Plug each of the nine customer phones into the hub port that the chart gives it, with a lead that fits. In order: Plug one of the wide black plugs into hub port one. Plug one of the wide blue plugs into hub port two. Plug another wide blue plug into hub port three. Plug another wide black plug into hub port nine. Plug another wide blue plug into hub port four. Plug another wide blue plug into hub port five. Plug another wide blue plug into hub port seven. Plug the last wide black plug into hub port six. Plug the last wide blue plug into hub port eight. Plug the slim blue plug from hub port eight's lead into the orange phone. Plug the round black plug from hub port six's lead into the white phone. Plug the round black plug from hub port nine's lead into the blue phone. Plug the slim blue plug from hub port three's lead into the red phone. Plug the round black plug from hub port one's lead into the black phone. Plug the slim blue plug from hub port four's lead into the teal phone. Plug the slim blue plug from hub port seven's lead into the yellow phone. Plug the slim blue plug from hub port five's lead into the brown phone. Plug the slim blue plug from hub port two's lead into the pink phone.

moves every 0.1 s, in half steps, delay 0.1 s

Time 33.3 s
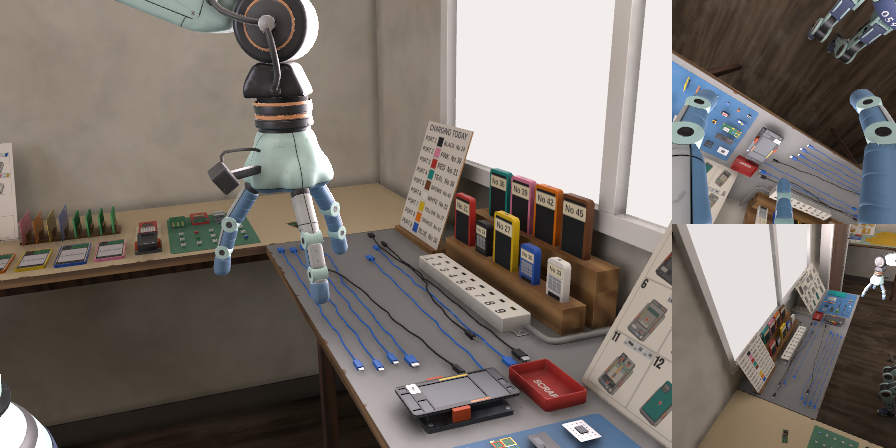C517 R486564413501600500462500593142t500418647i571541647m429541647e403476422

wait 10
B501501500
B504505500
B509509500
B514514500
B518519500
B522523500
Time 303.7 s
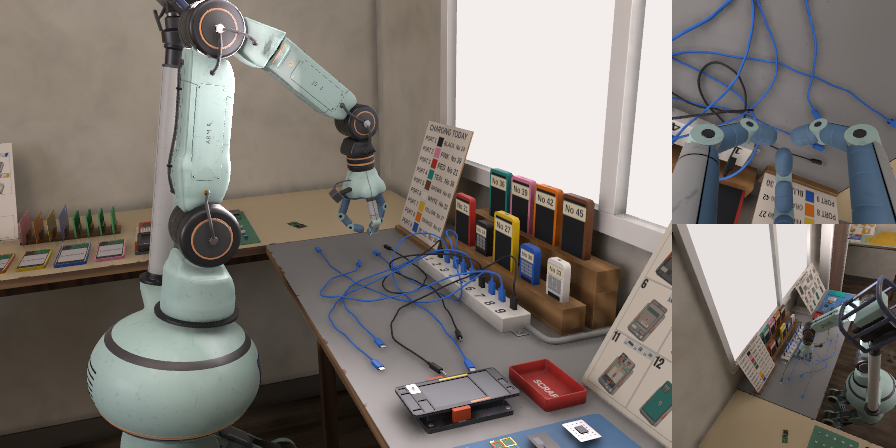C517 R514609582508599509467494594017t500483632i514508632m486508632e445498543

R490528533508464498500
R489528531509464495500
R489528531509466495500
R490530533507466496500
R493532529505470497500
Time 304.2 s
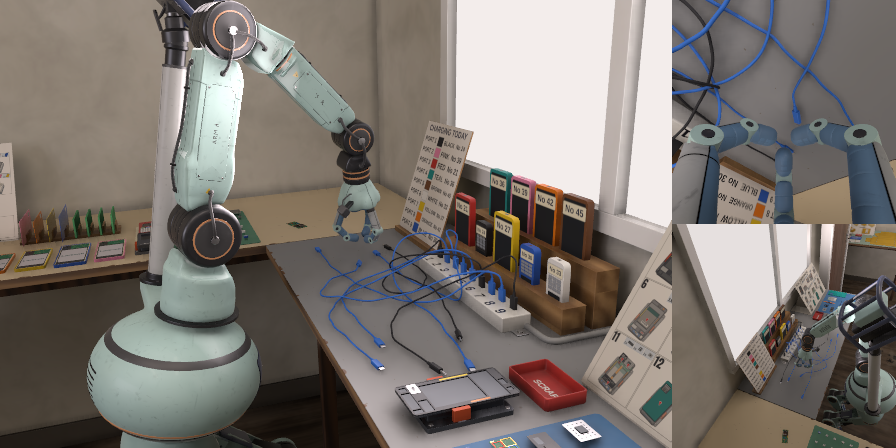C517 R511616591507598518437490577017t500483632i514508632m486508632e449499545

R494536522506476499500
R494534514504484500500
R497526506502492499500
R499514503
R500506500
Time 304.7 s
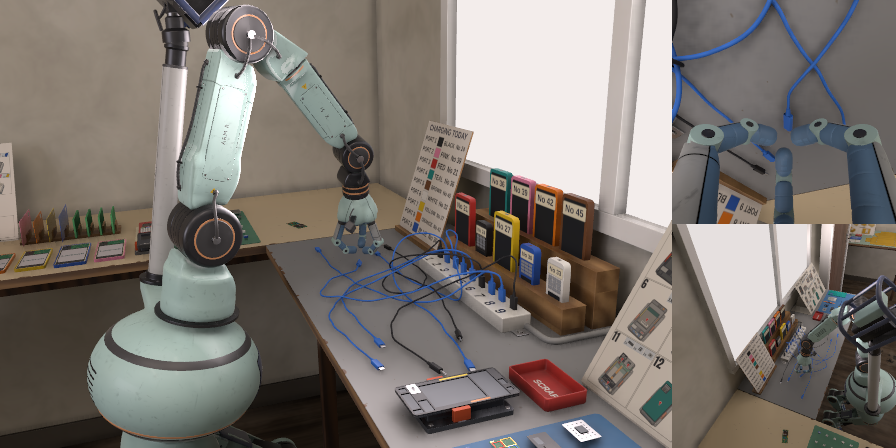C517 R510625595505597522425489565017t500483632i514508632m486508632e456501549

hold
hold
R497512499
R492526498
R492534498
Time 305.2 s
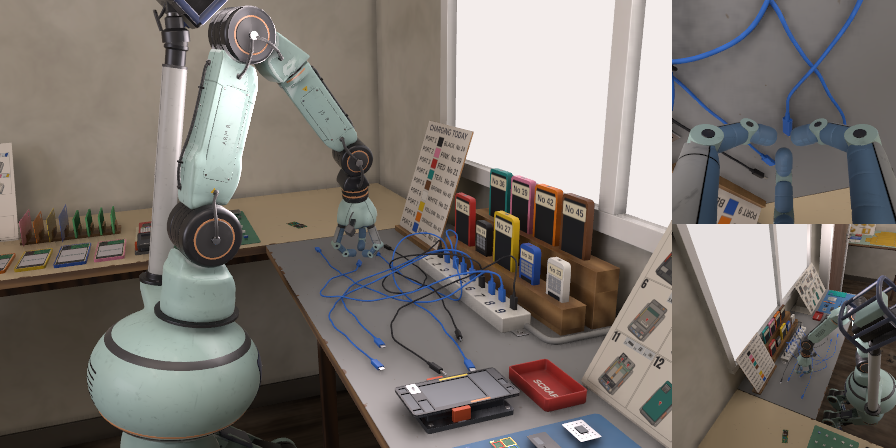C517 R509627595505597522425489566017t500483632i514508632m486508632e457501550

R492534498
R493528499
R494520501
R496514500
R499512498m499500502
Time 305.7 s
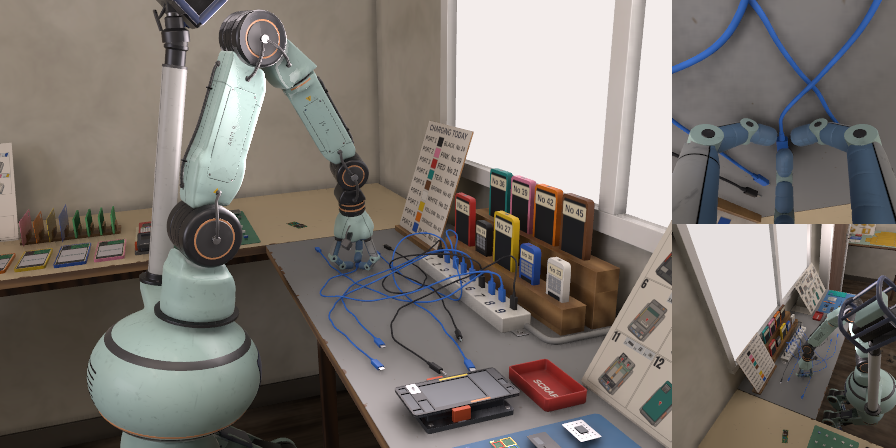C517 R507634595505597522425489566016t500484632i514508632m486508631e461503552

hold
Rm499500504
Rt500501500i499499500m500500502
Rt500503499i496497498m502498500
R498510501t500504498i494496496m505497498
R498510501t500504498
R499510498m504497500
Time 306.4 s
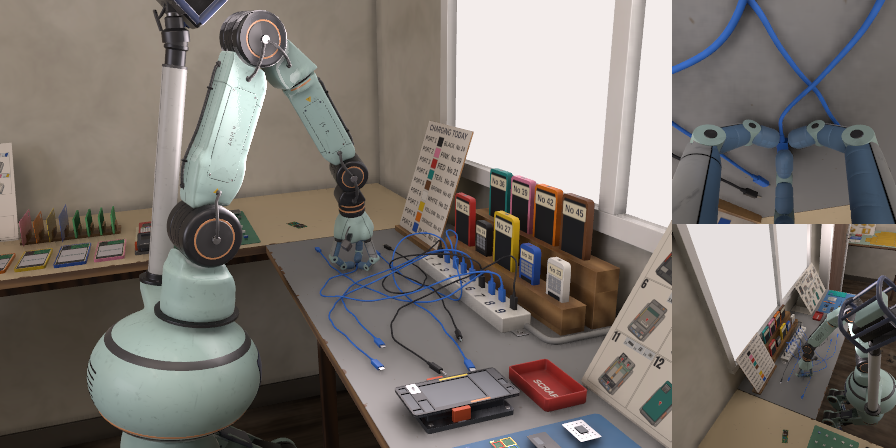C517 R507634595505597522425489566011t500487630i510506630m487508629e462503553

Ri498499500m502498501
Rt500502500
Ri497498499
R497506499
R497504499501500502500
Rt500503500i496497498m500500503
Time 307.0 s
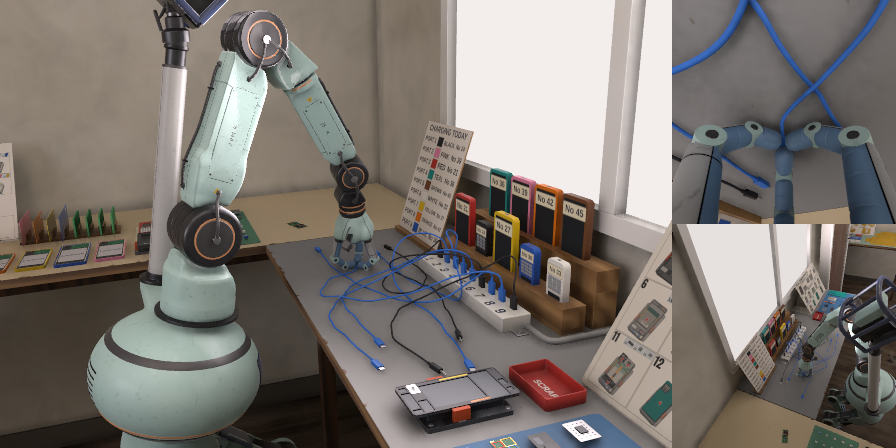C517 R508635595505597522425489565005t500488630i508505630m491505627e462503553

R498504501
R498502501
R498496501t500504499i496496496m501500502
R498488501
R500472500
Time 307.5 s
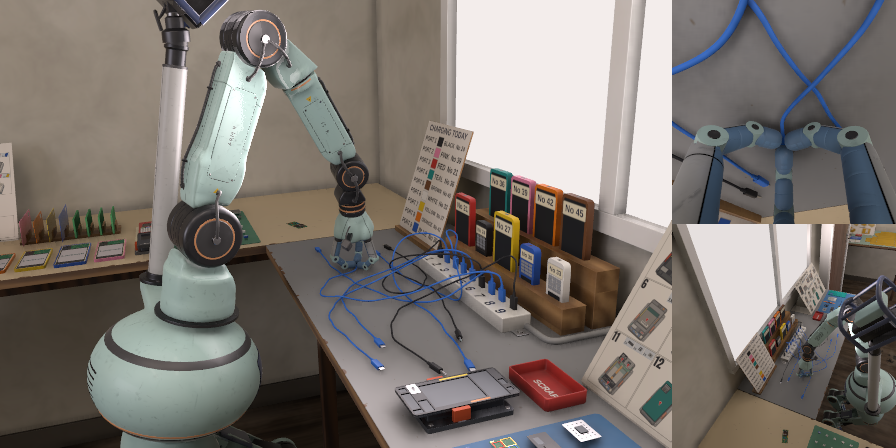C517 R507634595505597522425489565004t500489631i508505630m492505628e462503552

R500460500t500503499i498498499
R500458500
R500462500i497498499
R502478499m501499500
Rt500502499i499498499m499500501
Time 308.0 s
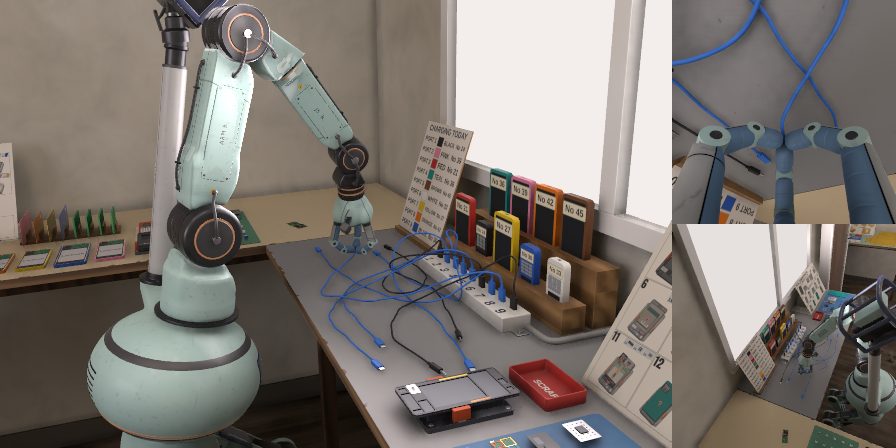C517 R507624595505597522425488565003t500490632i508506631m492505629e454500548

R500500500i498498499
hold
Rm500500501
R500492500e499494498
R501478502e497480499
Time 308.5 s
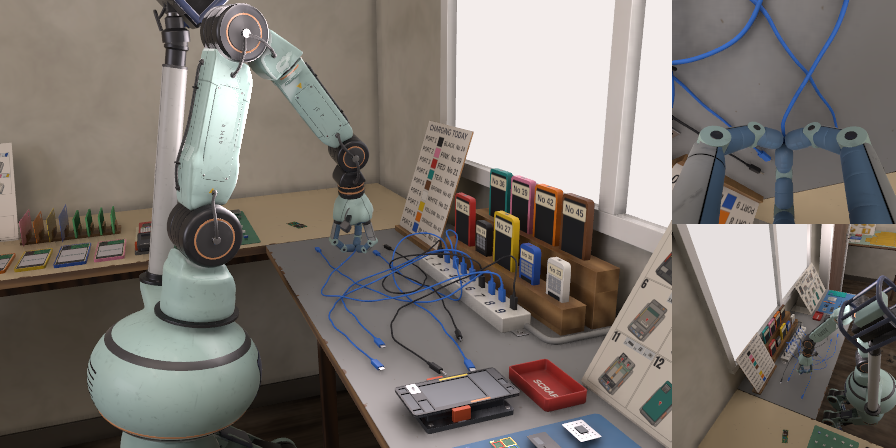C517 R507623595504597522425488565003t500490632i508506632m492505630e454500548

R501464502e497466499
R502454499e495458498
R502450499t500503499i497497498m501499500e493458495
R501454502e495460498
R501458502t500504498i496497497m502499499e498460501
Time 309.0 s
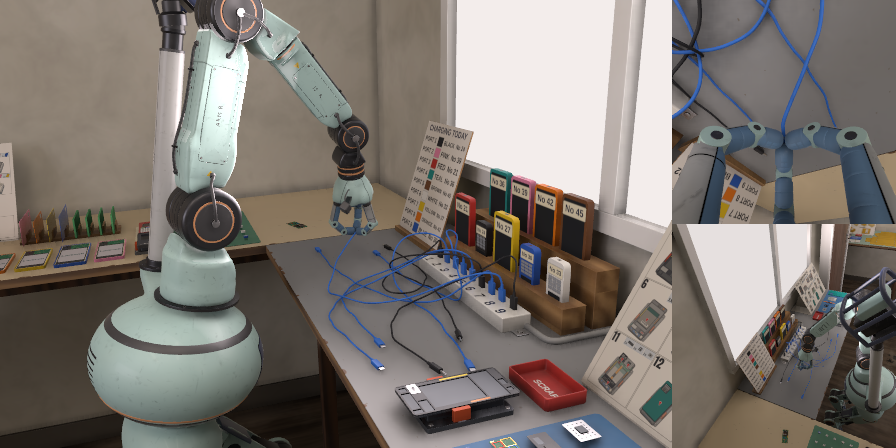C517 R508612595505597523425488565003t500490632i508506632m492504630e452491547

R500460500i495496497m502499499e501458502
R502458499i496497498e501456502
R502460499t500502499i497497498m500500501e504456503
R500460500m501499500e504456503
R501462502e504454503
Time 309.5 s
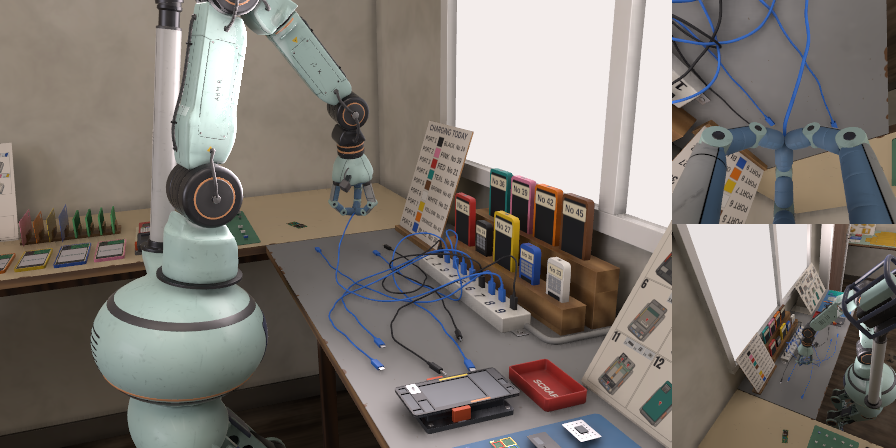C517 R508600595505597522425488565001t500491632i508506632m493504630e452480547

R501466502e507456505
R498474501t500503498i496496497m502499499e511456508
R496488497t500504498i495496497e514468509
R496500497i495496496
Rm502499499
